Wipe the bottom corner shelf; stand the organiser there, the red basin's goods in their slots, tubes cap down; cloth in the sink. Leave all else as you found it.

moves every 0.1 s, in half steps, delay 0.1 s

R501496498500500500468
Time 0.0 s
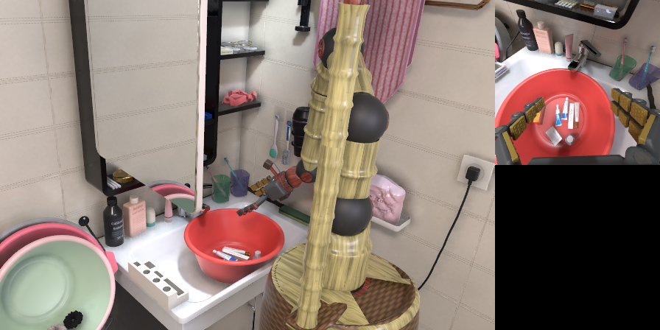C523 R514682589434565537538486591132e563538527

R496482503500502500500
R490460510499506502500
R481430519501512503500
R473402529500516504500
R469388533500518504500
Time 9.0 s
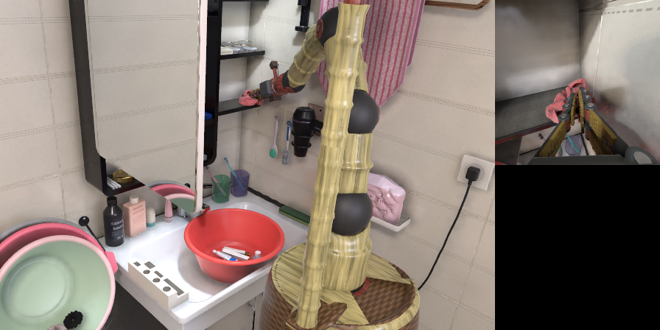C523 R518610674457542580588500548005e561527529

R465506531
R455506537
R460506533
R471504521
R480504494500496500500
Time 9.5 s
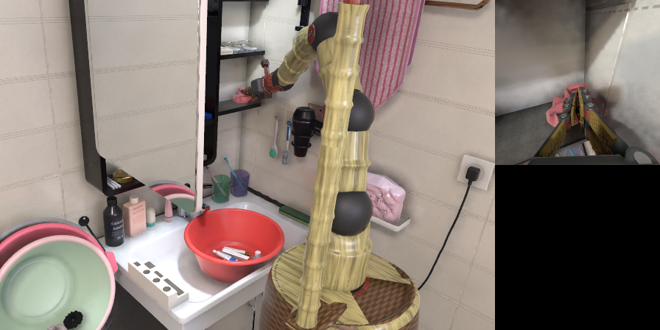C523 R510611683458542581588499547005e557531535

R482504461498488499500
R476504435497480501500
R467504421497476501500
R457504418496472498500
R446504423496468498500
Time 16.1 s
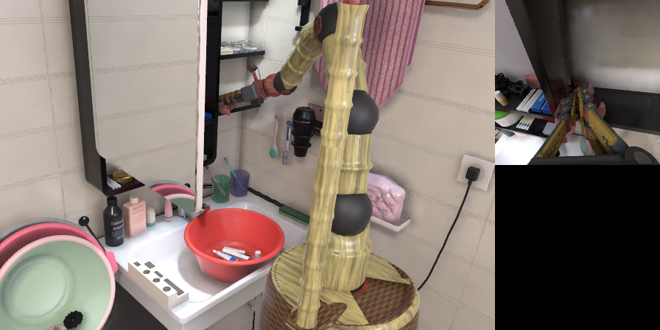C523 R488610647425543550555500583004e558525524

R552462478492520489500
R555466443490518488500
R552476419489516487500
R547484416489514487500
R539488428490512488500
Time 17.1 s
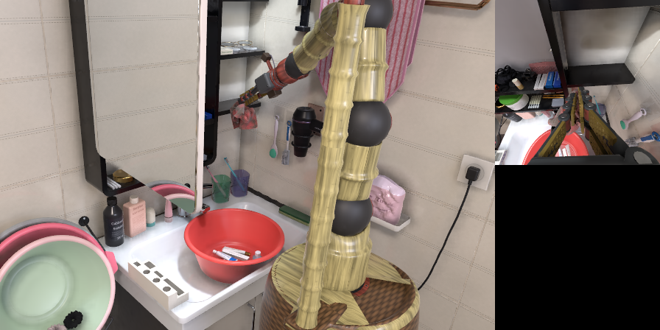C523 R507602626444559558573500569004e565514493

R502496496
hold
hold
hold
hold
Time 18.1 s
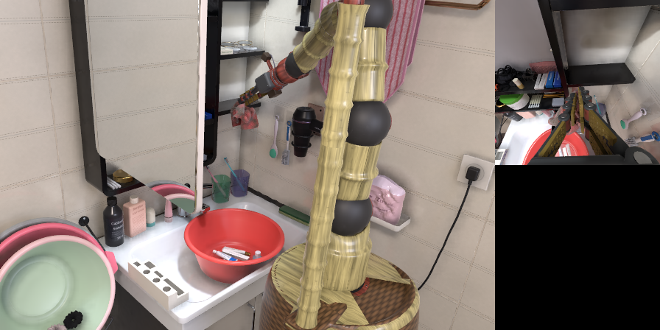C523 R507602626444559558572500569004e565514493

hold
hold
hold
hold
hold
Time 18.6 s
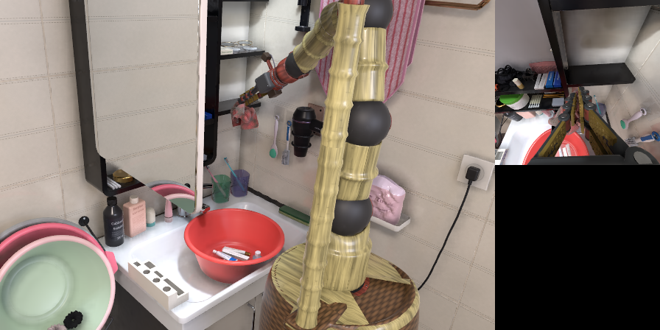C523 R507602626444559558572500569004e565514493

hold
hold
hold
hold
hold
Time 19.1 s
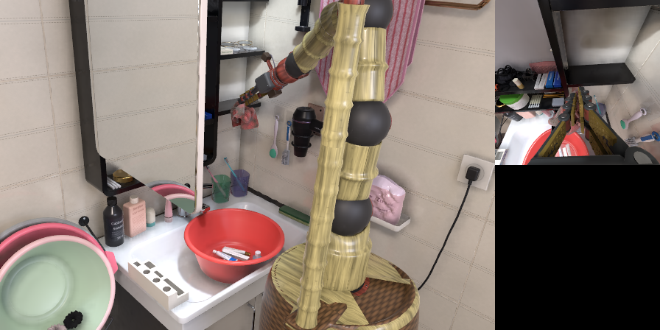C523 R507602626444559558572500569004e565514493

hold
hold
hold
hold
hold
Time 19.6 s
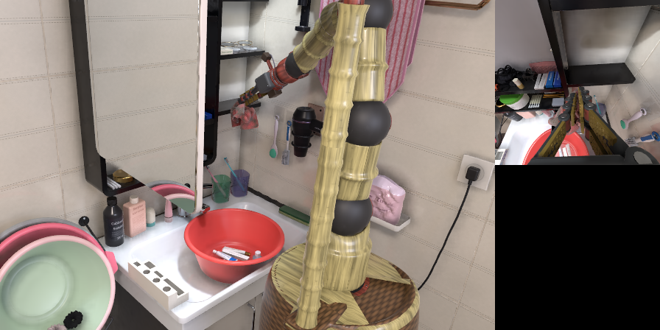C523 R507602626444559558572500569004e565514493

hold
hold
R498498495
R487510482498496499500
R472526467496490500500
R454544450493484501500
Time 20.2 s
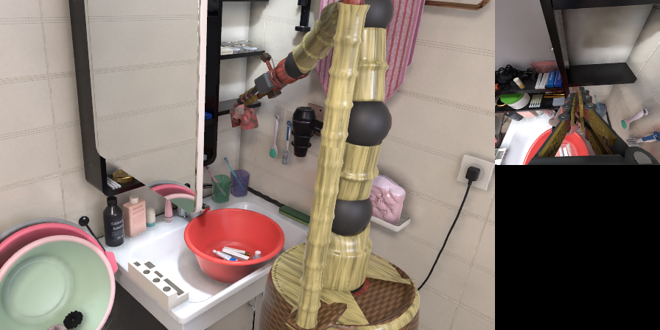C523 R506603624444560557571500570004e565514493

R441558437493480501500
R435564431492478502500
R434562428491478504500
R436562429491476504500
R436562429491476504500
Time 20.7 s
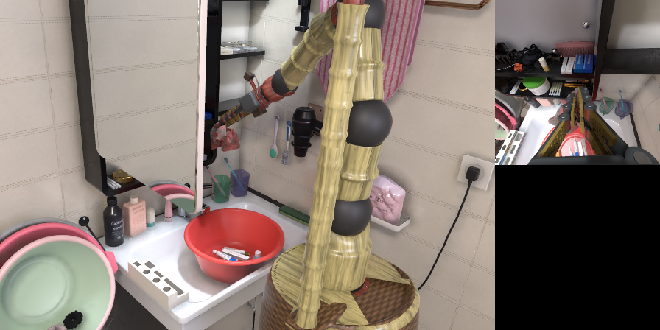C523 R489618609434562542559507581004e562516497

R435562431493476505500
R435562431494476506500
R436562429494476508500
R436562429493478510500
R435562431494478511500
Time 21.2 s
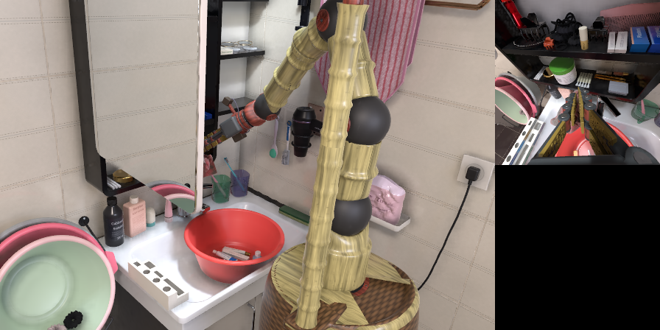C523 R471636591425562523540514591004e556520506

R435562431494476511500
R436562429494476511500
R437562432496478512500
R443562433499478511500
R453564434502476505500
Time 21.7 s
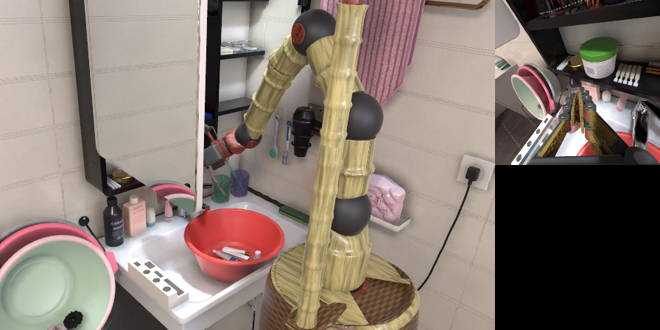C523 R452654572417555504519521596004e543530518

R472568437508472498500
R493572442516466491500
R516578445522458480500
R534582450526454473500
R538584459525456475500
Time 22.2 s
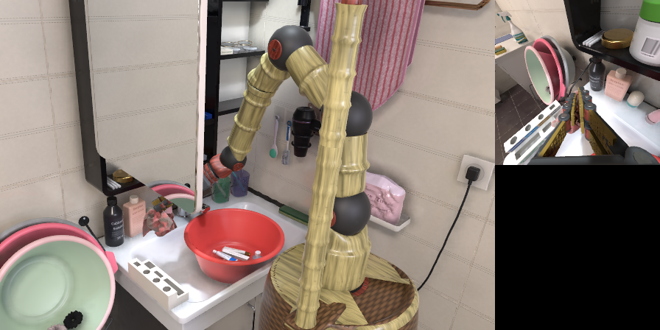C523 R446675556422561486491511599004e532540525

R533586468520462479500
R524586476513472484500
R516584483507480490500
R507584490e456562540
R502582496e455566542
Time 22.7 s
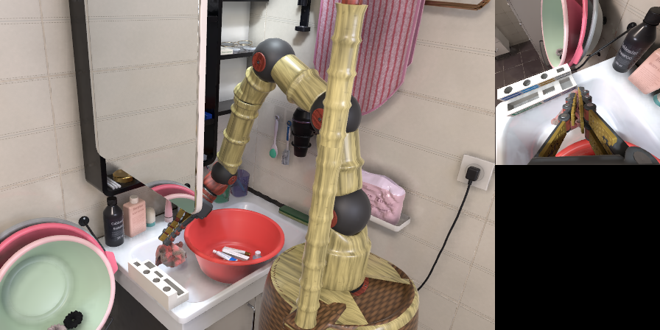C523 R453699547440576475461500592004e522550532

R502574496
R502562496
R501542498
R503524499500500500540
R502508501500500500540
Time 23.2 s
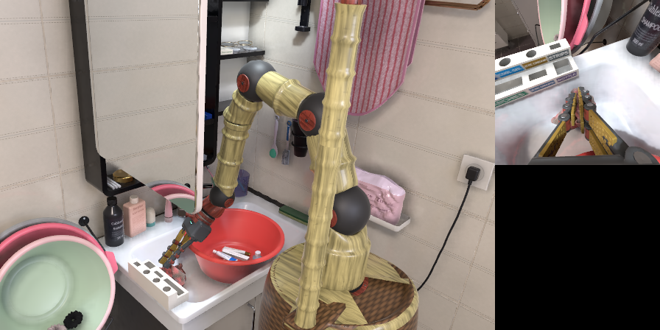C523 R452718546441576474461500592004e514565540

R504500500501500498540
R503496499502500501540
R503496499500500500537
R503498499500500500500
hold
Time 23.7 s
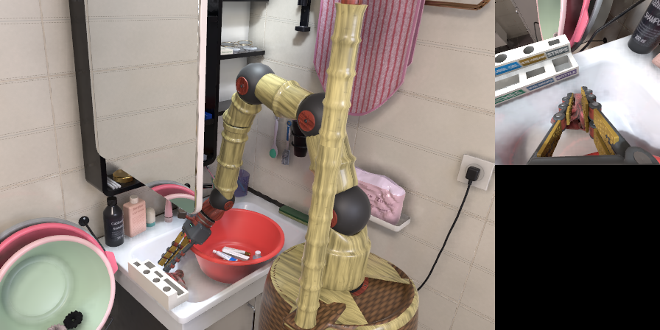C523 R453720546441577475460500592021e514566540

hold
hold
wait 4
R502496501
R504496502
hold
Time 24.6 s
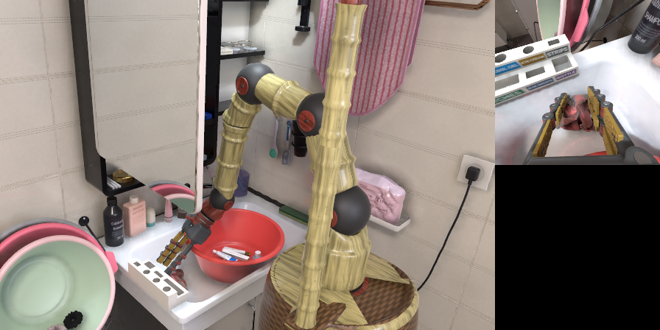C523 R452720546441577475460500592045e514566540

hold
hold
R504474500
R508448502
R513420505
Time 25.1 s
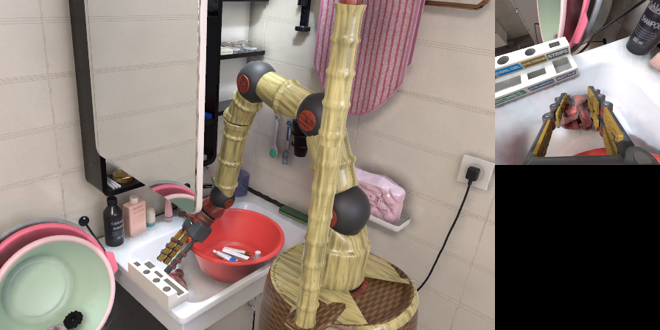C523 R453716547441577475460500592045e515564540

R521404507500500500488
R538408514498498499500
R558422522496496500500
R581440532494494499500
R596452538493494496500
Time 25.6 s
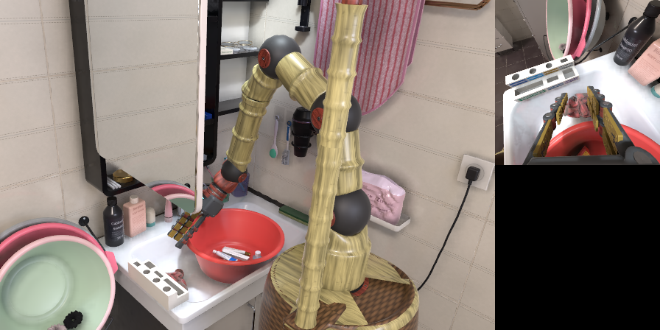C523 R463694550441576473459501591041e527546534

R601464540496494495500
R603474541499494493500
R603490546501496489500
R601504549505496487500
R599520553508496484500
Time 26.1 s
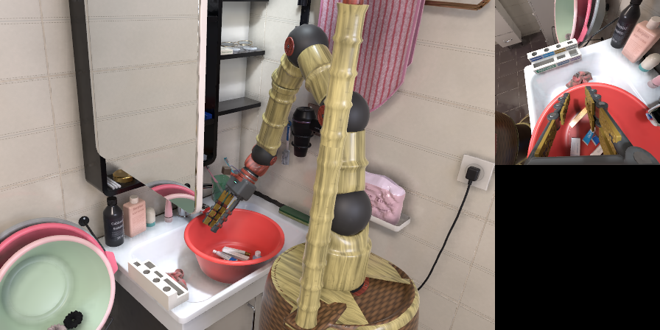C523 R490688562446579470456504590033e543539537

R598530555512498482500
R599536557514498478500
R597536556516498479500
R593538554515498481500
R587542549513498480500
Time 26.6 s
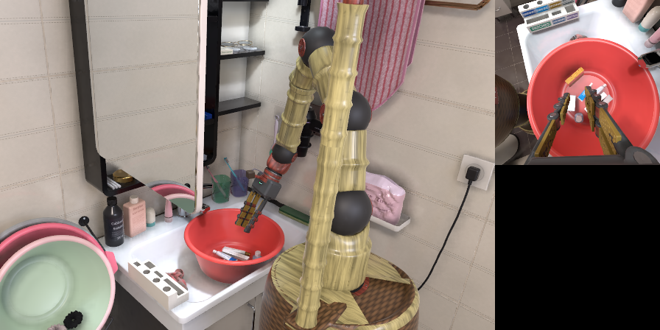C523 R517697576460589478455501589033e553541543

R571554538511498483500
R548564525508500489500
R527568512
R515562506
R510548498
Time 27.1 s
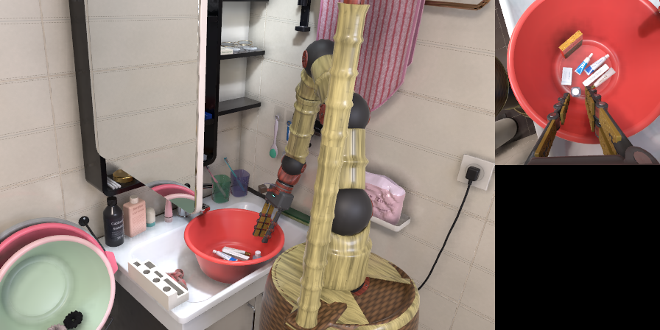C523 R531713584469594483454501589033e557550553

R505528498
hold
hold
R499498497
hold
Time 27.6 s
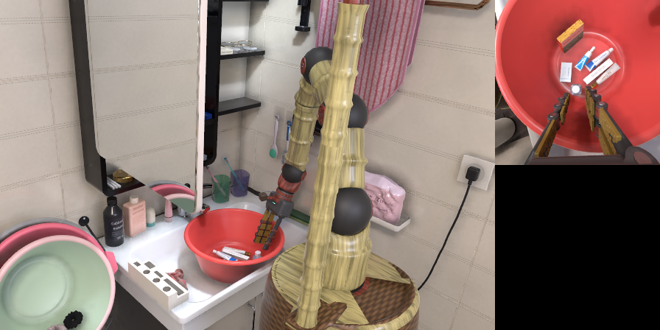C523 R532719584469594484454500589033e557555557

hold
R501496498
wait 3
R497496496
hold
hold
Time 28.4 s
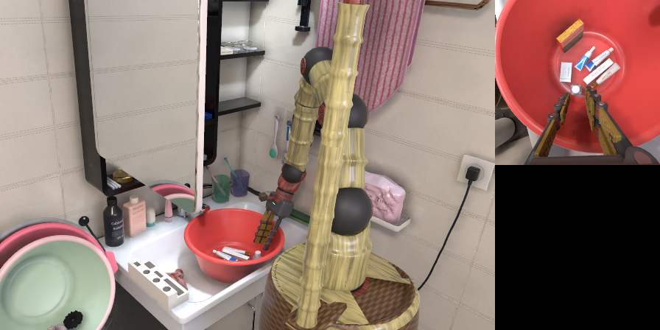C523 R531719584469594484454500589033e557555557

hold
R498504492500510500500
R492510485500520500500
R490518481500520500500
R488522484502518501500
